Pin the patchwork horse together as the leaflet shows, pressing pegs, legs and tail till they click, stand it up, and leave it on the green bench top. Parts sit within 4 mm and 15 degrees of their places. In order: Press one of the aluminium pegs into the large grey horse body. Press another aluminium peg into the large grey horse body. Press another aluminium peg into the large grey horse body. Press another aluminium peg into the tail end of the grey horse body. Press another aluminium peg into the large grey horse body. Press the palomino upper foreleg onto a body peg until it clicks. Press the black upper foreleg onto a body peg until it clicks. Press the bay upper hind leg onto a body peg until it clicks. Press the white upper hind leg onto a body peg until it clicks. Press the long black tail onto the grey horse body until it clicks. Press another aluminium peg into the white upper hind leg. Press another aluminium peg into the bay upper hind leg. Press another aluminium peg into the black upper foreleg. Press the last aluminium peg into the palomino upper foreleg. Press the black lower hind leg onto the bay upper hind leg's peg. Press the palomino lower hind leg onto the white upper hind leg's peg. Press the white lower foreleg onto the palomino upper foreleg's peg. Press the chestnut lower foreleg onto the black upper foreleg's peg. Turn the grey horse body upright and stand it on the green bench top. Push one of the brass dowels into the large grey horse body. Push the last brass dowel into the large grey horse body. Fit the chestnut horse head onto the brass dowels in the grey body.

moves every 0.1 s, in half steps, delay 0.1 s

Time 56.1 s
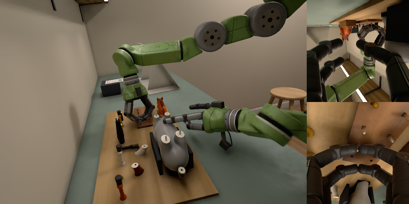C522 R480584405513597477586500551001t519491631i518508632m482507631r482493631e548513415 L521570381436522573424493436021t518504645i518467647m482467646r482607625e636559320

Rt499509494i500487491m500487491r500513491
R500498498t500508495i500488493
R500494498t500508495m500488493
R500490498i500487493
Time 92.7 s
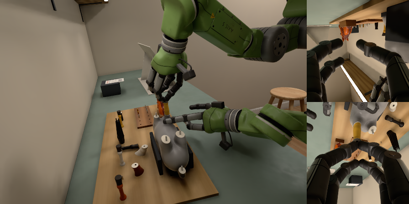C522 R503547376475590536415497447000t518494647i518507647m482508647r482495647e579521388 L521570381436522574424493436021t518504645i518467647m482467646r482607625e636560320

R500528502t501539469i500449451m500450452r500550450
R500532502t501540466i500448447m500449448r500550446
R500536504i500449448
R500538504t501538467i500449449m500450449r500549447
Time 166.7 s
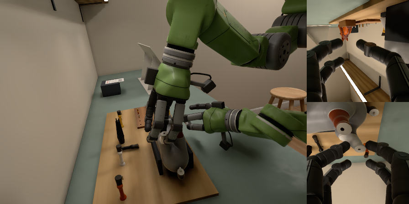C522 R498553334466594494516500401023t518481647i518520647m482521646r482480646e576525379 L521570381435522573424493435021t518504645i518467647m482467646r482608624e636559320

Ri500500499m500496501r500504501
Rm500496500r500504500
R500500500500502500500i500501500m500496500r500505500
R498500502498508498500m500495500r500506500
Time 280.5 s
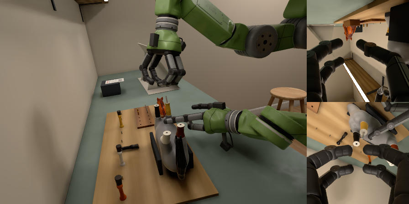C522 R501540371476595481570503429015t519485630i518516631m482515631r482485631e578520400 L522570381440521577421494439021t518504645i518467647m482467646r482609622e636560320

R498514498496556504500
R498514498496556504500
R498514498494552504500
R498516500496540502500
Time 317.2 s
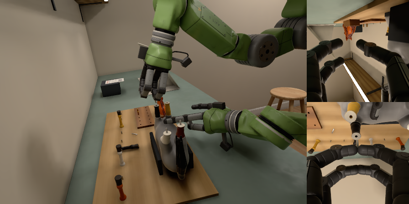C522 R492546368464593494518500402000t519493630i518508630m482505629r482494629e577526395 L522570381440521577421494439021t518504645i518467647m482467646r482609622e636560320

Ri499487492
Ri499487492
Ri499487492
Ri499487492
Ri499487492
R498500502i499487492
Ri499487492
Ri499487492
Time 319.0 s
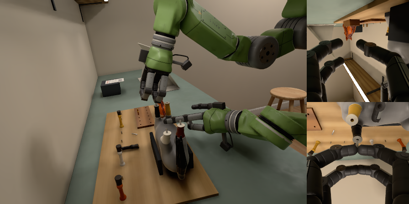C522 R492548368464593494518500402000t519493630i518507630m482505629r482494629e577527395 L522570381440521577421494439021t518504645i518467647m482467646r482609622e636560320

R500506500i499487491
R498506500i499487491
R498506500i499487491
Ri499487491
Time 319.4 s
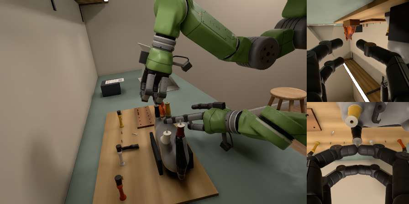C522 R492549368464593494518500402000t519493630i518507630m482505629r482494629e578528395 L522570381440521577421494439021t518504645i518467647m482467646r482609622e636560320

Rt500508495i499487491
Ri499487491
Ri499487491
R500504500i499487491
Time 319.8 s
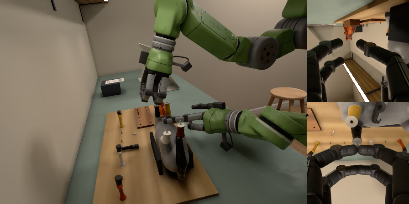C522 R492549368464593494518500402000t519493630i518507630m482505629r482494629e578528395 L522570381440521577421494439021t518504645i518467647m482467646r482609622e635560320

R500506500i499487491
Ri499487491
R498506500i499487491
hold
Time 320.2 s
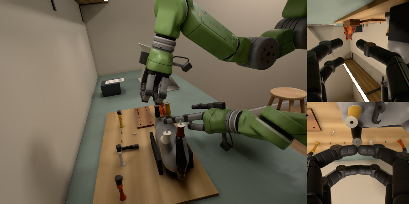C522 R492550368464593494518500402000t519493630i518507630m482505629r482494629e578528395 L522570381440521577421494439021t518504645i518467647m482467646r482609622e635560320

hold
Rt499510494i499483489m500485490r500515491
R500506500t499516488i499475480m500476481r500523482
R500508502t500519485i499472475m500473476r500527477
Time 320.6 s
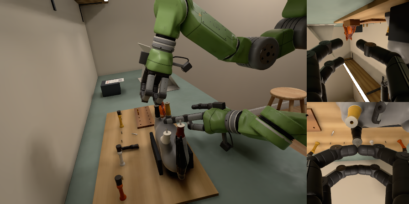C522 R492550368464593494518500402000t519493630i518507630m482505629r482495629e578528395 L522570381440521577421494439021t518504645i518467647m482467646r482609622e635560320

R500508502t500520484i499471474r500527476
R500510500i499471474m500472475r500528476
R500514500i499470475m500472476
R500516500i499470475
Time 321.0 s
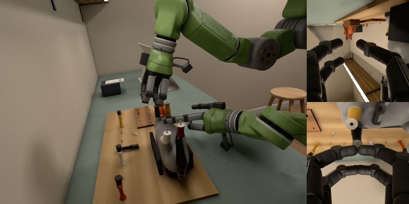C522 R493550368464593494518500402000t518493630i518508630m482505629r482495629e578529395 L522570381440521577421494439021t518504645i518467647m482467646r482609622e635560320

R500518502
R500520502
R498520502
R500520500
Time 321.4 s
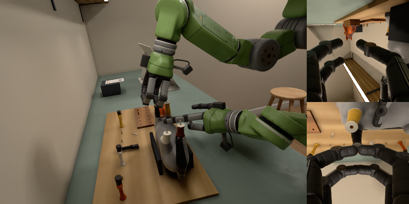C522 R493552368464593494518500402000t518493630i518508630m482505629r482495629e578529395 L522570381440521577421494440021t518504645i518467647m482467646r482609622e635560320

R500522500
Ri499470475
hold
Ri499470475
Rt501520485i499470475
Rt501515489i499476482m500478482r500522483 L504526500
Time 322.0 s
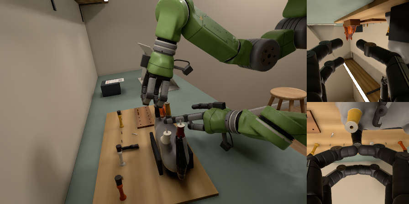C522 R493552368464593494518500402000t518493630i518508629m482505629r482495629e578530395 L522570381440521577420494440021t518504645i518467647m482467646r482609622e635560320

R498516500t500506497i500490495m500491495r500509495 L504514502
R498506500t499499500i500499500m500499500r500501500 L504498502509498485500
R498502500t499499500i500501500m500501500r500499500 L504486504509496487500
R498500500t500498500i500502500m500501500r500498500 L504476506
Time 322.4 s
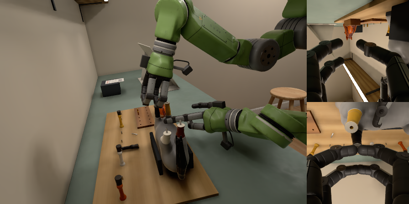C522 R493552368465593494518500402000t518493630i518508630m482505630r482494630e578529395 L522569381440522577421497439021t518504645i518467647m482467646r482609623e636560320

R502496502t500497500i500503500m500502499r500498499 L504472504506496494500
R506492502t500493501i500507501m500506500r500494500 L504476502
R504478500t500492501i500508501m500508500r500493500 L512484499r500502498
R502464500500502500500t500495501i500506501r500493501 L522488496r500500499
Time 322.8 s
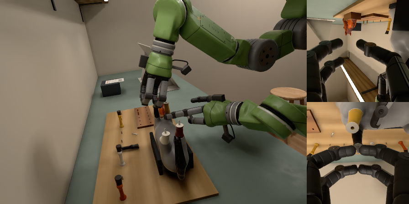C522 R492552368465593494518500402006t518489629i518511630m482508630r482491630e578529395 L522564382439522576422501437021t518504645i518467647m482467646r482604627e636560320

R496466506498508494500i500502501 L533488491r500499500
R489480513499516490500m500502500 L543486485
R484492521497524486500 L550486472
R480500524495530482500 L555486458
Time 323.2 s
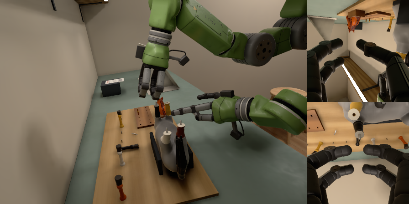C522 R491546370468595495512499401016t518484630i518516631m482515630r482485630e574524395 L529562380439522576422502437021t518504645i518467647m482467646r482600631e642561319

R478502528496532480500 L556488446
R478504528498532480500 L551488440
R478504528498532480500 L544490445
R480504526496532480500 L538492455
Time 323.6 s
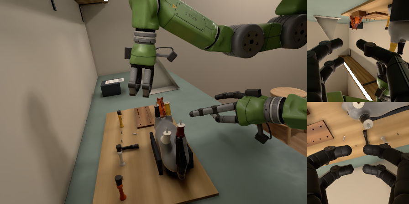C522 R486546376482598498488496401016t518484630i518516631m482515630r482485630e565517395 L540559369439522576423502437021t518504645i518467647m482467646r482599632e654561317

R480504528496532480500 L529494466
R478506528495532482500 L520496478
R478510526497530482500 L511498489
R482520523497526484500
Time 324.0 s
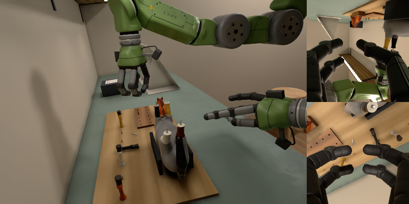C522 R481548382497600498464497407016t518484630i518516631m482515630r482485630e555509398 L546557362439522576422502437021t518504645i518467647m482467646r482599632e660561317

R488538519497522488500
R493560513499516492500e487514509
R497582508
R500596502500502500500
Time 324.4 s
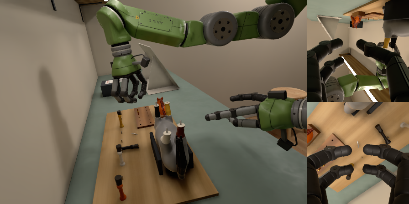C522 R478556386507600496449500414016t518484630i518516631m482515630r482485630e549507400 L547558361439522576422502437021t518504645i518467647m482467646r482599632e660561317

R502588498
R502572498
R504554498
R504536500
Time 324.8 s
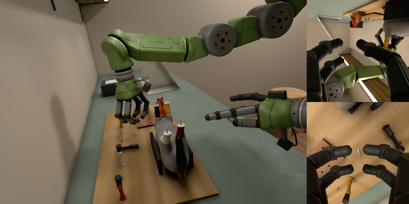C522 R478575386508600496448501414016t518484630i518516631m482515630r482485630e549516400 L547558361439522576422502437021t518504645i518467647m482467646r482599632e660561317

R502520500
R502510500
hold
R502500500
